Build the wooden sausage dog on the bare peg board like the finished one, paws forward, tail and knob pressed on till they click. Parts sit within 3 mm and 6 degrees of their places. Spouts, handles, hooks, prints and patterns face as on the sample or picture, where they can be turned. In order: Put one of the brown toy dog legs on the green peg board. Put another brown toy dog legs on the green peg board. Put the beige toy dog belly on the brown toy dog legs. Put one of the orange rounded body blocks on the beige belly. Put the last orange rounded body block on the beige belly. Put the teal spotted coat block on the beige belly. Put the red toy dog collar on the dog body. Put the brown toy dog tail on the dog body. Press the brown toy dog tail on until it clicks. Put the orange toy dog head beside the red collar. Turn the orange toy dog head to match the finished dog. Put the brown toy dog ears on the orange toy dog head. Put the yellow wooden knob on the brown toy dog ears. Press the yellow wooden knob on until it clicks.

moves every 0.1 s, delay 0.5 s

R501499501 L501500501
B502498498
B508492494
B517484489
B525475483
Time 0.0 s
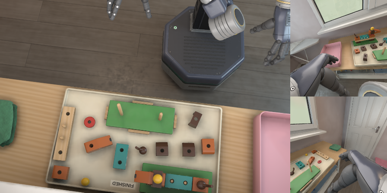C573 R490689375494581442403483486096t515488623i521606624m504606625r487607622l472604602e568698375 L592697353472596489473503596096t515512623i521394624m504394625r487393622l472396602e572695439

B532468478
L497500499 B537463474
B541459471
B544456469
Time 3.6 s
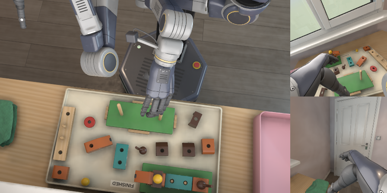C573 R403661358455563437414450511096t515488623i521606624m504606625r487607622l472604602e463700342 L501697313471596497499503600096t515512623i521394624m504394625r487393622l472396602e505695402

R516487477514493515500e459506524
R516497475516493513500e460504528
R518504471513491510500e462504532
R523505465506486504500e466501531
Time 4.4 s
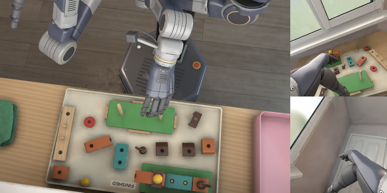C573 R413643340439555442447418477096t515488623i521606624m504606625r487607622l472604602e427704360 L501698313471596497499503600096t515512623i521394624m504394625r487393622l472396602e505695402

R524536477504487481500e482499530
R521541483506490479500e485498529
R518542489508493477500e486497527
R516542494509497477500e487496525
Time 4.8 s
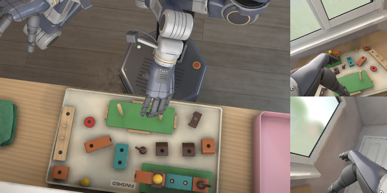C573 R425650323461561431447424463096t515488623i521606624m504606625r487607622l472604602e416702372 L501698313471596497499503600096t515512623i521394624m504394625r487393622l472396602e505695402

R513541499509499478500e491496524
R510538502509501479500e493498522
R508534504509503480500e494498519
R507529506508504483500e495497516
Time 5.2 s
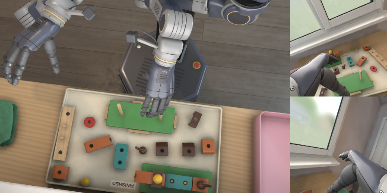C573 R435668315492574434432447449096t515488623i521606624m504606625r487607622l472604602e408701385 L501698313471596497499503600096t515512623i521394624m504394625r487393622l472396602e505695402

R506524506507504486500e496497514
R504518506506503489500e497498511
R503512505504502492500e499498508
R503507503502502496500e499499504
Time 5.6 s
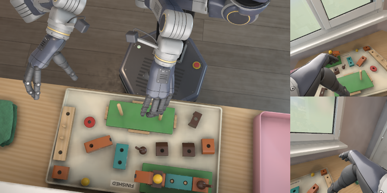C573 R440686315517581444419479445096t515488623i521606624m504606625r487607622l472604602e405700395 L501697313471596497499503600096t515512623i521394624m504394625r487393622l472396602e505695402

R502503501501501499500e499499502
hold
R501499501
R501499501500500500500
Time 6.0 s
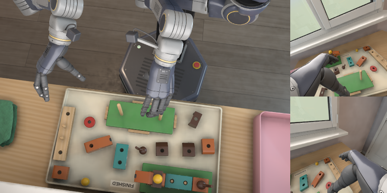C573 R442695318529582450414498448096t515488623i521606624m504606625r487607622l472604602e404699400 L501698313471596497499503600096t515512623i521394624m504394625r487393622l472396602e505695402

hold
hold
R502498501
R503498501
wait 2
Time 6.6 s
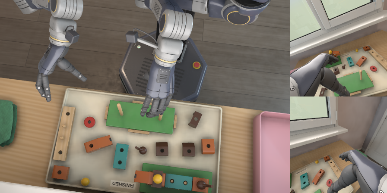C573 R442696318529582451414500449096t515488623i521606624m504606625r487607622l472604602e403699400 L501697313471596497499503600096t515512623i521394624m504394625r487393622l472396602e505695402

hold
L501499500
L501496498499499502500
L500492495498498504500e498502493
L499488492498496506500e497504488
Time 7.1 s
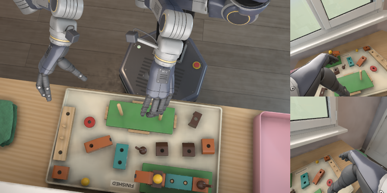C573 R443696318529582451414500449096t515488623i521606624m504606625r487607622l472604602e403699400 L501697313471596497499503600096t515512623i521394624m504394625r487393622l472396602e505695402

L498483489497495507500e496504484
L498478486495494509500e496504480
L499474484494494511500e496505476
L499470482494493513500e496506471
L499467482493493514500e498506466
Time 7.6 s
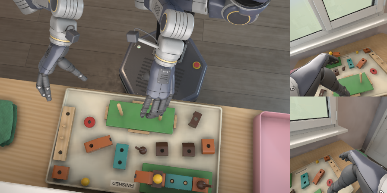C573 R443696318529582451414500449096t515488623i521606624m504606625r487607622l472604602e403699400 L501694311466594494496505600096t515512623i521394624m504394625r487393622l472396602e504695399

L499464482493493514500e499507463
L499462482492493514500e501507461
L500462483492494514500e503508459
R501499501 L500463485492495514500e507509456
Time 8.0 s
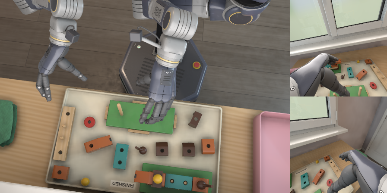C573 R443696318529582451414500449096t515488623i521606624m504606625r487607622l472604602e403699400 L499683303453586483485511598096t515512623i521394624m504394625r487393622l472396602e502697388

L499465487492495513500e512510453
L498470489493496512500e516510453
L497476490495497510500e520510453
L496482490496498508500e525509452
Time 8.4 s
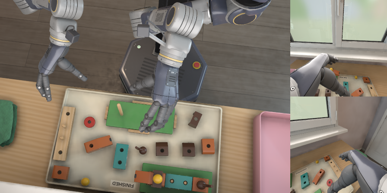C573 R443696318529582451414500449096t515488623i521606624m504606625r487607622l472604602e403699400 L497666294438572468472518594096t515512623i521394624m504394625r487393622l472396602e502700371

L496490489498498506500e529509454
L495497489499498504500e533508456
L494501491500500503500e537507458
L493503494499503501500e540504461
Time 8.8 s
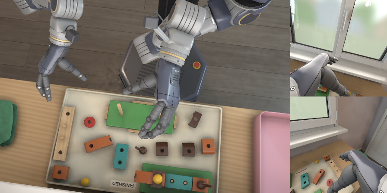C573 R443696318529582451414500449096t515488623i521606624m504606625r487607622l472604602e403699400 L495652288430557457462521590096t515512623i521394624m504394625r487393622l472396602e509704350

L492504498498505500500e542501464
L492507500498506498500e544498467
L496512499500506496500e546495470
L502515497501505495500e547494474
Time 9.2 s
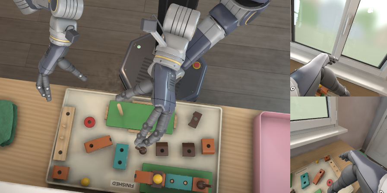C573 R443696318529582451414500449096t515488623i521606624m504606625r487607622l472604602e403699400 L492650283428552454459521589096t515512623i521394624m504394625r487393622l472396602e523707331

L507518494501504495500e548493478
L511522493503503494500e548493482
L514526492505501493500e546492487
L517528492506500493500e545492491
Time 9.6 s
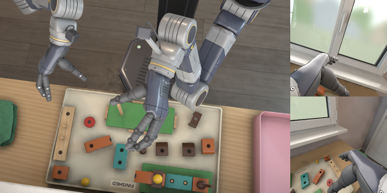C573 R443696318529582451414500449096t515488623i521606624m504606625r487607622l472604602e403699400 L488654282426554459466523591096t515512623i521394624m504394625r487393622l472396602e542706316

L519531493507499493500e543493495
L520532494508498494500e539494498
L521531495509498494500e536493500
L521530495509497494500e533493501
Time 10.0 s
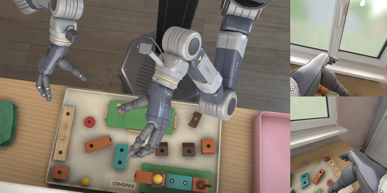C573 R443696318529582451414500449096t515488623i521606624m504606625r487607622l472604602e403699400 L492665279430562464472522593096t515512623i521394624m504394625r487393622l472396602e562703308

L520528497509497495500e529493502
L519525498508497496500e525497504
L518521499507497497500e521495504
L515517500506497497500e517496503
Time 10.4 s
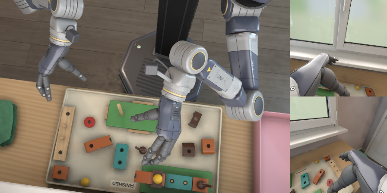C573 R443696318529582451414500449096t515488623i521606624m504606625r487607622l472604602e403699400 L501680276438573470471514595096t515512623i521394624m504394625r487393622l472396602e580700306

L511513501505498498500e512497503
L507509501503499499500e508499503
L505504501501499499500e504499501
L502501501
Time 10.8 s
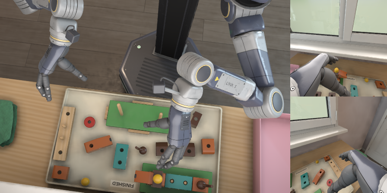C573 R443696318529582451414500449096t515488623i521606624m504606625r487607622l472604602e403699400 L509691275444579477467504594096t515512623i521394624m504394625r487393622l472396602e592698308

hold
hold
hold
hold
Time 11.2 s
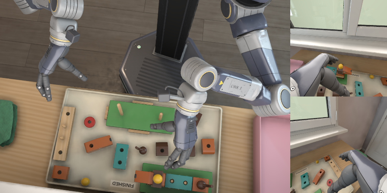C573 R443696318529582451414500449096t515488623i521606624m504606625r487607622l472604602e403699400 L513696275446582480465500594096t515512623i521394624m504394625r487393622l472396602e596698309

hold
L501499501
L501499502
hold
L501499501
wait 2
Rm500497500
Ri498500500m500480498r500487501l500497502
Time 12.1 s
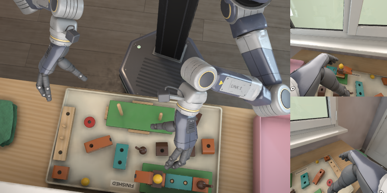C573 R443696318529582451414500449096t515488623i521606624m504606625r487607622l472604602e403699400 L513696275446582479464500593096t515512623i521394624m504394625r487393622l472396602e596697309

Ri496500500m500453483r500460494l502476507
Ri495500500m502444459r502439468l506444494
Rm502460454r503449451l507439465
Ri498500500m502484467r502475453l504462454
Rr501495474l501490464
Rl500500488
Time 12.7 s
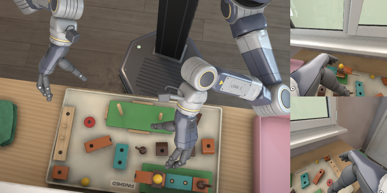C573 R443696318529582451414500449091t515488623i519606624m504583622r487590622l472598606e403699400 L513696275446582479464500593096t515512623i521394624m504394625r487393622l472396602e596697309

Rt500501500i500498500r500500497l501501495
R506499494500501500500t500510501i500490501m500500499 L508501497500502500500
R513500484500503500500t500513501i500488501 L519503491500505500500
R522501473501505500500t500515501i500485501 L532505483500507500500
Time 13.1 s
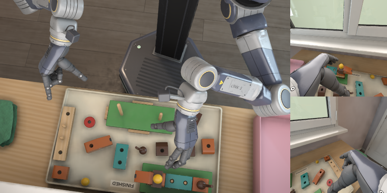C573 R443696318529582451414500449071t515488623i516605624m506543576r490540569l478538565e403699400 L513696275446582479464500593096t515512623i521394624m504394625r487393622l472396602e596697309

R529503465501506501500t500513500i500486500e513482447 L541507478500510500500e537516527
R535505463500507501500t500503500i500496500e520482444 L546508475500512501500e536516531
R538507464500508500500t500517499i500484499m500500498r500501498l500500498e527487445 L547508475500512501500e530515530
R540510467500508500500t500505500i500498500m500501500r500501500l500500499e533491448 L546507476500511500500e522511525
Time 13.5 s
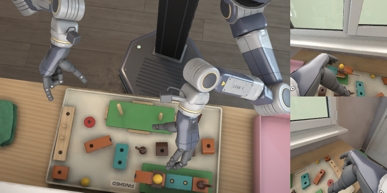C573 R445696315528582450413500451058t515496624i516596625m506543574r490540566l479539560e404697395 L516696273446582481468500595096t515512623i521394624m504394625r487393622l472396602e600700311

R541512469500508501500t501516499i501484499m500500499r500500499l500500499e538494453 L545507476500511500500e516507519
R542515472500508501500t500497500i500505500m500500501r500500501l500500501e541497458 L538506480500510500500e511504513
R543517476500508500500i499505500e543500463 L529505485499507500500e506502507
R543520480501508500500e544503469 L517503492
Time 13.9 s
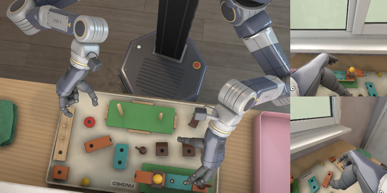C573 R459698298523583449408500460040t515508624i516583625m506543574r490540566l479539560e412690371 L535700263443582491484500599096t515512623i521394624m504394625r487393622l472396602e615707324

R543524483501507500500e546505474 L506500498500501499500
R542528487500507500500e546509480
R540532490500507500500e544511485
R539535494500508500500e544512489
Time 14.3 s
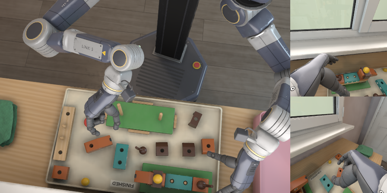C573 R477705285515583447404500472032t515515624i516579625m506544574r490540566l478539560e430688352 L552703253442581499498499600096t515512623i521394624m504394625r487393622l472396602e621709330

R537536497500508499500
R535537499501507499500
R532538501501507500500
R526533503500506500500
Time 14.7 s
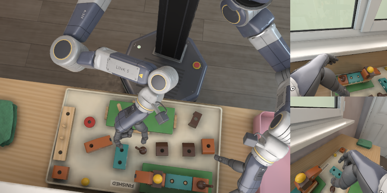C573 R496718278509584447401500483036t515512624i515582625m506544574r490540566l478539560e450691342 L554703253443582500499499600096t515512623i521394624m504394625r487393622l472396602e621708330

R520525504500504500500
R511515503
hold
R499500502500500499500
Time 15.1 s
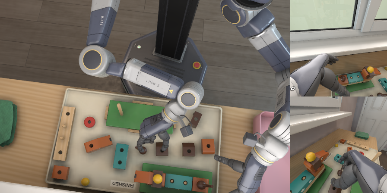C573 R511735277502585447400500495036t515512624i515582625m506544574r490540566l478539560e470698340 L554703253443582500499499600096t515512623i521394624m504394625r487393622l472396602e621708330

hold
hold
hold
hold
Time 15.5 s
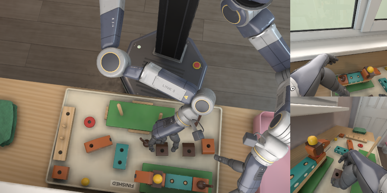C573 R517742278500585447400499499036t515512624i515582625m506544574r490540566l478539560e477701341 L554703253443582500499499600096t515512623i521394624m504394625r487393622l472396602e621708330

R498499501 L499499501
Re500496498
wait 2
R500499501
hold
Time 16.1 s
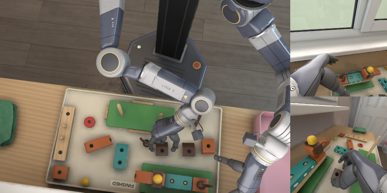C573 R517742278501585447400500499036t515512624i515582625m506544574r490540566l478539560e477701341 L554703253443582500499499600096t515512623i521394624m504394625r487393622l472396602e621708330

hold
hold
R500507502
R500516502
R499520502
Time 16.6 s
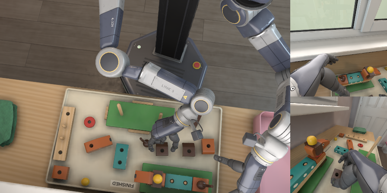C573 R517742278501585447400500499036t515512624i515582625m506544574r490540566l478539560e476700341 L553703253443582500499499600096t515512623i521394624m504394625r487393622l472396602e621708330

R499518501499500500500
R500515502
R500510502t500505500i500496500
R500505501t500506500i500495500
R499503501i500495500
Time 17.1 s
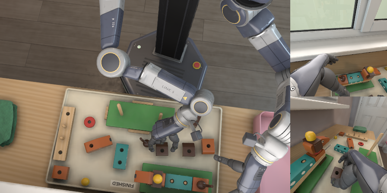C573 R517748278500585447400500499036t515512624i515582625m506544574r490540566l478539560e477703342 L553703253443582500499499600096t515512623i521394624m504394625r487393622l472396602e621708330

Rt500504500i500495500
Rt500503500i500495500
Rt500503500i500495500
Rt499500500i500499500
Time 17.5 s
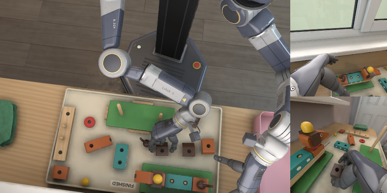C573 R517753278500585447400500499031t515515624i515579625m506544574r490540566l478539560e478705343 L553703253443582500499499600096t515512623i521394624m504394625r487393622l472396602e621708330

Rt500508499i501492499m500500499r500500499l501500499
R500497501t501516497i502484497m500500497r500500497l501500497
R500488501500499500500t502521495i503479495
R499477502500496500500m500500497r500500497l501500497e491490495
R497470503500491500500t502522495i502478495m500500497r500500497l501500497e480488495 L499499502
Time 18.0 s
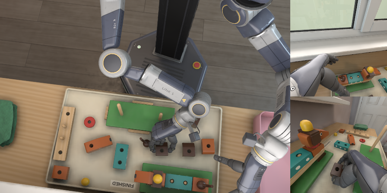C573 R517754278500585447400500499026t515518624i515575625m506544574r490540566l478539560e478706343 L553703253443582500499499600096t515512623i521394624m504394625r487393622l472396602e621708330

R494468503500486500500m500500497e473489496
R493468505500483500500m500500497r500500497l500500498e469488497
R492468506500482500500m500500497r500501497l500500498
R491469507500482500500
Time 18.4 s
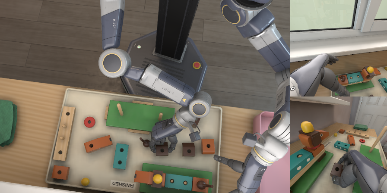C573 R517750278501585447400500498023t515520624i516573625m506544571r490540563l479539557e476704342 L553703252443582500499499600096t515512623i521394624m504394625r487393622l472396602e621708330

R490470507500483500500m500500497r500501498l500501498
R489470508500483500500
R488470509500482500500e466486507
R486472511500482500500m500501498r500501499l500501499e464487510
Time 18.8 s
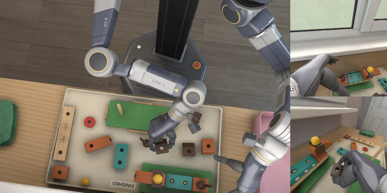C573 R515736280513585448403500476023t515520624i514573625m506544567r490540560l479539554e462699341 L553703253443582500499499600096t515512623i521394624m504394625r487393622l472396602e621708330

R484474512500483500500e463491514
R481478515500483500500e462495519 L499499501
R479482517500482500500r499501499l500501499e461498524
R477487518500482500500e460502529
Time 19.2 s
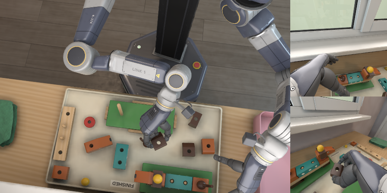C573 R512723283526585454413500451023t515520624i514573625m506544564r490541558l479540552e447694343 L553703253443582500499499600096t515512623i521394624m504394625r487393622l472396602e621708330

R475492519500482500500e461505534
R474497520500482500500e464508539
R474499521500482500500e467510543
R474501521500482500500e472512545
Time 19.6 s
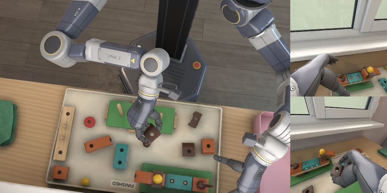C573 R505713289537585462429500429024t515520624i514573625m506545563r490542557l478541551e431691352 L553703253443582500499499600096t515512623i521394624m504394625r487393622l472396602e621708330

R475502520501483500500e476511544
R476503519501483500500e481510543
R477504518500484500500e486509540
R480505516499487500500e491509534
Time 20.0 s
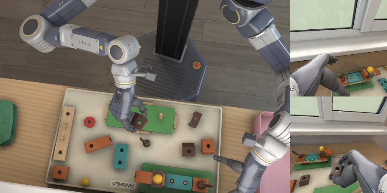C573 R494710297546585474451499413024t515520624i514573625m506545563r490543556l478542551e415694368 L553703253443582500499499600096t515512623i521394624m504394625r487393622l472396602e621708330

R484504514500490500500
R491502509
R497501503500498500500
hold
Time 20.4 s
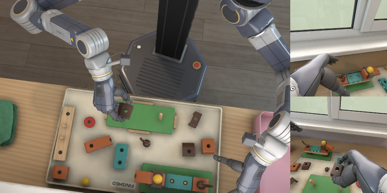C573 R484711306551585487475500403024t515520624i514573625m506545563r490543556l478542551e406698388 L553703253443582500499499600096t515512623i521394624m504394625r487393622l472396602e621708330

hold
hold
hold
hold
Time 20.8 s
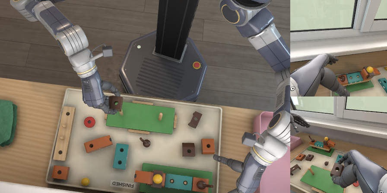C573 R478712311553585493487499401024t515520624i514573625m506545563r490543556l478542551e405701395 L553703253443582500499499600096t515512623i521394624m504394625r487393622l472396602e621708330

R500500501
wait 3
R500501502
R502502502501501499500
R502503501501501498500
R501504500
R500505501
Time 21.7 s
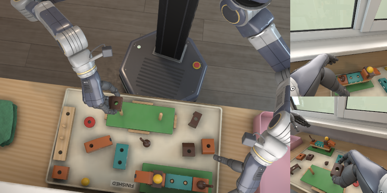C573 R478713311553585493487500401024t515520624i514573625m506545563r490543556l478542551e405701395 L553703253443582500499499600096t515512623i521394624m504394625r487393622l472396602e621708330

R500505501
R500505501
R500504501
R500502501
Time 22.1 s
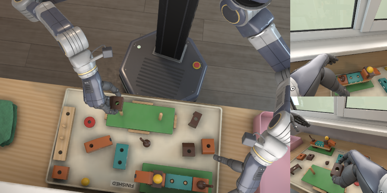C573 R479714311554584493487501401024t515520624i514573625m506545563r490543556l478542551e406702395 L553703253443582500499499600096t515512623i521394624m504394625r487393622l472396602e621708330

hold
Rt500522495
hold
R500503501
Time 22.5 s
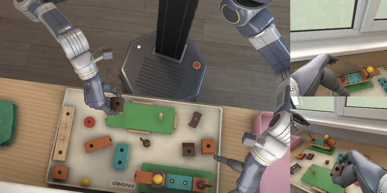C573 R479717311554584493487501401024t516520624i514573625m506545563r490543556l478542551e406704396 L553703253443582500499499600096t515512623i521394624m504394625r487393622l472396602e621708330

R499513501
R499524501e504512509
R499532500
R499536500500499500500
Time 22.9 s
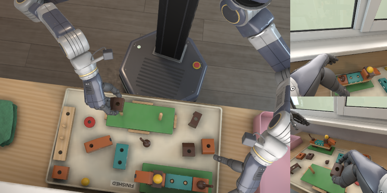C573 R479717311554584493487501401024t515520624i514573625m506545563r490543556l478542551e406704396 L553703253443582500499499600096t515512623i521394624m504394625r487393622l472396602e621708330

R499538501
R499536501e509517513
R499533501e507513511
R499528501e507511509
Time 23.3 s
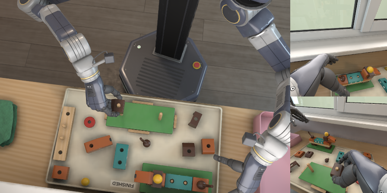C573 R479726311554584493487501401024t515520624i514573625m506545563r490543556l478542551e408709400 L553703253443582500499499600096t515512623i521394624m504394625r487393622l472396602e621708330

R499520501e505508506
R499512501t500515497i502486497
R499506501t500503500i500497500
R499503501t500499500i500501500
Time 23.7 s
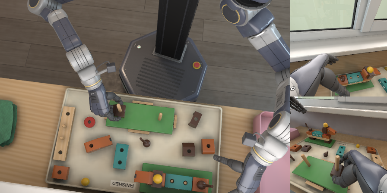C573 R479742311554584494488501401024t515520624i514573625m506545563r490543556l478542551e412717405 L553703253443582500499499600096t515512623i521394624m504394625r487393622l472396602e621708330

Rt500498500i500502500
Rt500497500i500503500
Rt500495500i500506500m500500501r500500501l500500501
Rt500493500i500508500m500499506r500500503l501498504
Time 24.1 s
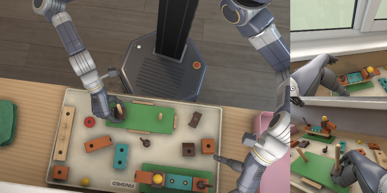C573 R479749311554584494488501401025t515519624i515573626m506545563r490543556l478542551e414720407 L553703253443582500499499600096t515512623i521394624m504394625r487393622l472396602e621708330

Rt500496500i501506500m500498507r500499503l500499503
Rt500498500i501502500m500499507r500498506l500499504
R501499501m500500506r500499504
Rr500500504
